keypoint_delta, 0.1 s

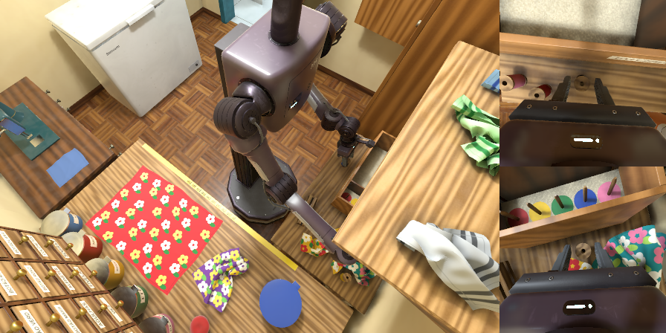R 409 984 160, 35 88 31, 67 0 -75, 45. L 418 983 476, 27 94 -22, -62 -1 -79, 46. Base. Camera 1879, -3 91 41, 100 4 0

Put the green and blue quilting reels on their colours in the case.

R500514500501500500501500500 L500515500
